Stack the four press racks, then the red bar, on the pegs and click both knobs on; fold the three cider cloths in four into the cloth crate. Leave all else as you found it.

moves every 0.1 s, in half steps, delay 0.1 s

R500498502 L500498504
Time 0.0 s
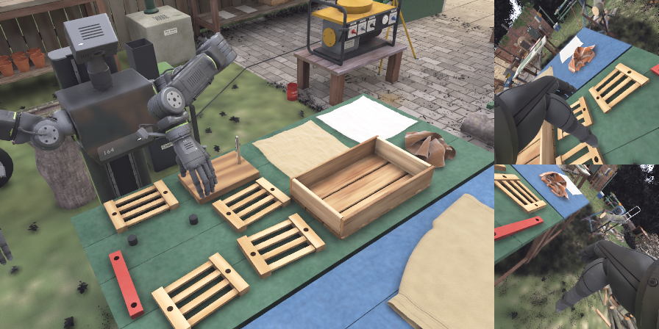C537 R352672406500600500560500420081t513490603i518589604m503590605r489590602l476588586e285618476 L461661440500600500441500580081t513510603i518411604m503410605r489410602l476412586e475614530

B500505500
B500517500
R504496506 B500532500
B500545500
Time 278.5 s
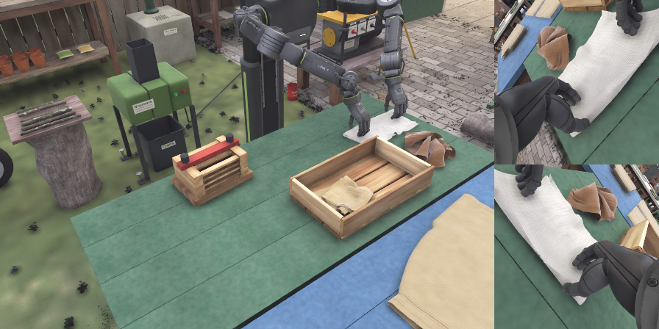C537 R596714575484598514573521435035t513516605i518563605m503563605r489564602l477565592e519631590 L634714601492598520464479591035t512484604i518437605m503437605r489437602l476435592e642631680

R496504506 L498500506
R492502510 L494498510
R487500513 L491498516
R483500519 L487498521
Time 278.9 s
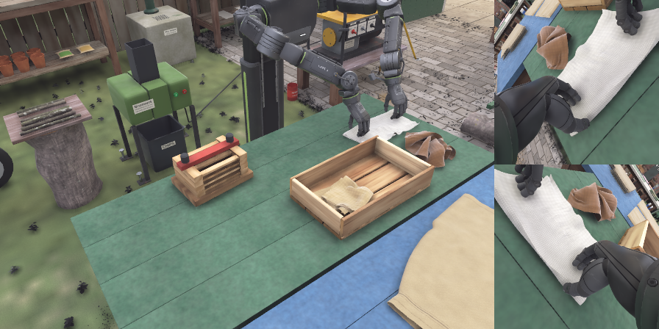C537 R595714576484598514573521435035t513516605i517563605m503563605r489564602l477565592e518631590 L634714602492598520464479591035t512484604i518437605m503437605r489437602l476435592e642631681

R479498521 L485498525
R477498525 L481498529
R477496527 L481496529
R475496529 L480496531
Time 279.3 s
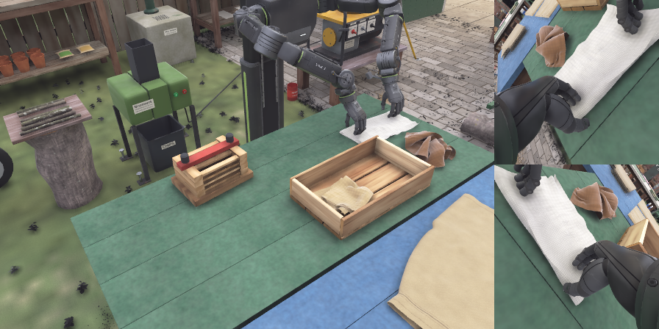C537 R592714580484598514573521435035t513516605i518563605m503563605r489564602l477565592e515629589 L631714606492598519464479591035t512484604i518437605m503437605r489437602l476435592e644629684

R477496529 L481496529
R477498527 L483498529
R481500523 L485498525
R483502517 L487498519
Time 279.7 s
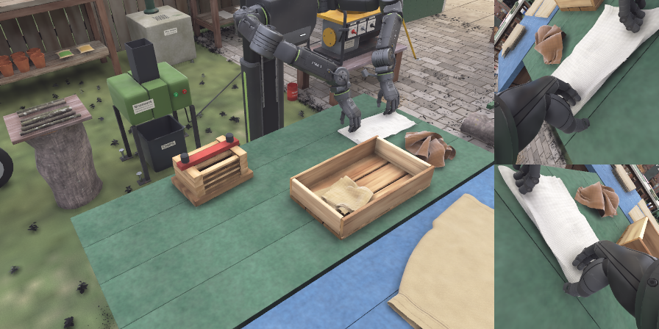C537 R588714584484598514573521435035t513516605i518563605m503563605r489564602l477565592e512628589 L628713611492598519464479591035t512484604i518437605m503437605r489437602l476435592e646628686

R489502512 L491498514
hold
R496500504
hold
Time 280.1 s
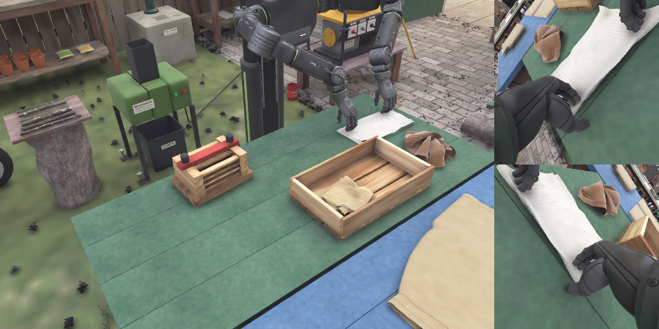C537 R587714586484598514573521435035t513516605i518563605m503563605r489564602l477565592e511628588 L627713613492598520464479591035t512484604i518437605m503437605r489437602l476435592e646628687

hold
hold
R500490500 L500490502
R502478498 L500480500500500498500
R504466494 L504468494
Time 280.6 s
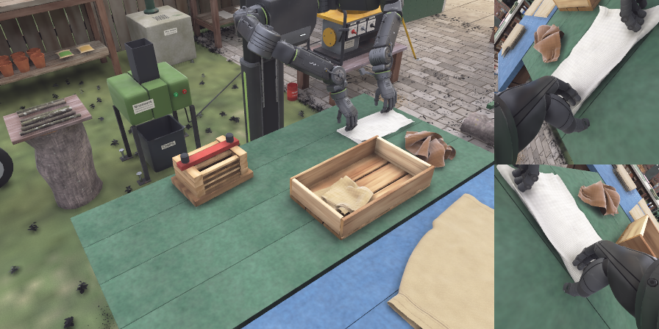C537 R587713586484598514573521435035t513516605i518563605m503563605r489564602l477565592e510628588 L627712613492598520464479591035t512484604i518437605m503437605r489437602l476435592e646627688

R508462490 L506466490
R511466484 L513470485
R517474479498500498500 L517480479
R521484471 L521486471
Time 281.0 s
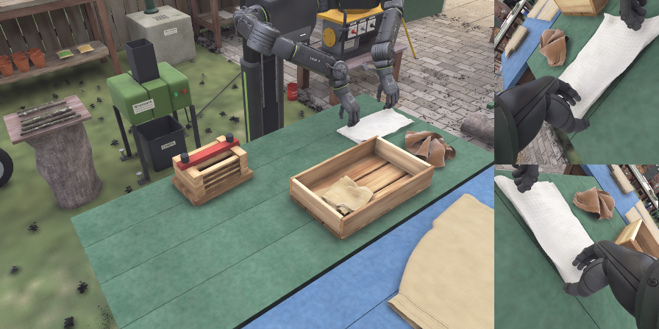C537 R589707583484598514573521435035t513516605i518563605m503563605r489564602l477565592e510625589 L629707610493598520464479591035t512484604i518437605m503437605r489437602l476435592e646625687

R526490467e524502505 L524492467e487504477
R526494463500500500500 L526494465
R526494463 L526496465
R524496469 L521496471
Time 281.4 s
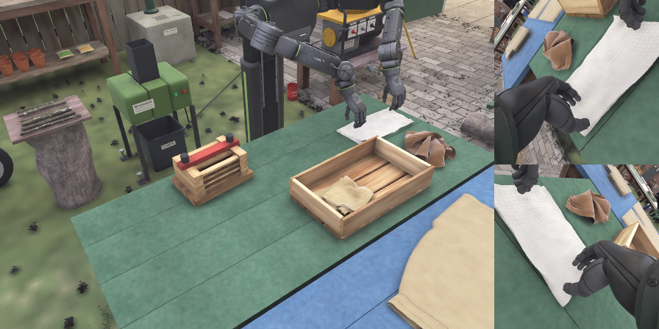C537 R593706577484598514573521435035t513516605i518563605m503563605r489564602l477565592e514626589 L634706604492598520464479591035t512484604i518437605m503437605r489437602l476435592e644626684

R517498477 L517498479
R511498488 L509498488
L504498496
hold
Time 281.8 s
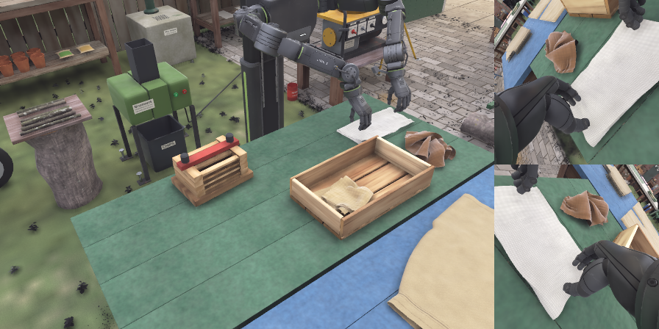C537 R596706573484598514573521435035t513516605i518563605m503563605r489564602l477565592e516627590 L636706601493598520464479591035t512484604i518437605m503437605r489437602l476435592e643628682

hold
R498510504 L496508500
R498520508 L494518500
R498526510 L492526498
R498528510 L492528498
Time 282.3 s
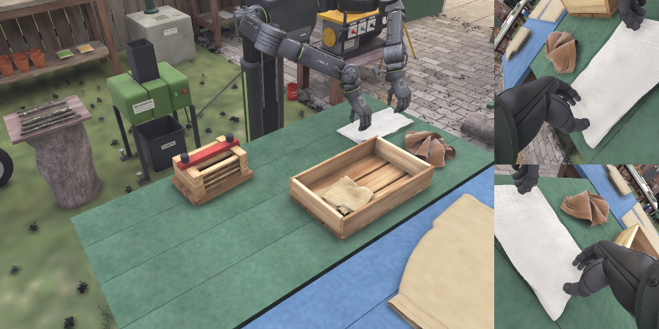C537 R596708574485598514573521435035t513516605i518563605m503563605r489564602l477565592e517629590 L636708600493598520464479591035t512484604i518437605m503437605r489437602l476435592e642629681

R497528512 L492528498
R498526510 L494528500
R498518508
L498508502
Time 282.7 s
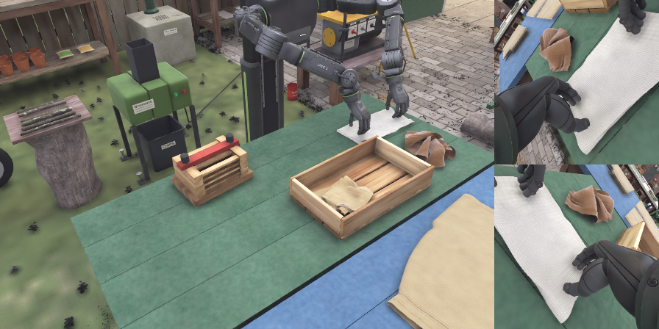C537 R596713575484598514573521435035t513516605i518563605m503563605r489564602l477565592e517631590 L635713600492598520464479591035t512484604i518437605m503437605r489437602l476435592e642632680

hold
L498500502
hold
hold
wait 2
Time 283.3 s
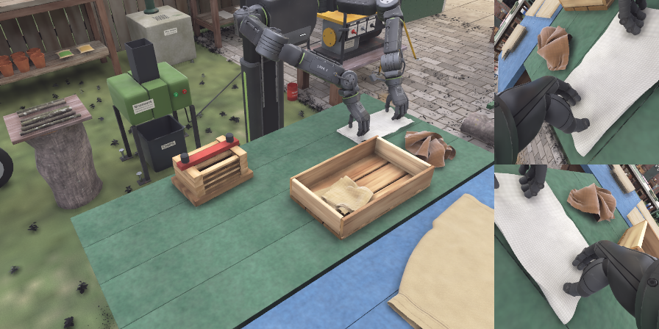C537 R596714575485598514573521435035t513516605i518563605m503563605r489564602l477565592e517632590 L634714600493598520464479591035t512484604i518437605m503437605r489437602l476435592e641632680

R498500504 L498500502
R498504504
R498506504 L498502502
R498506502
R498506502 L498502504
hold
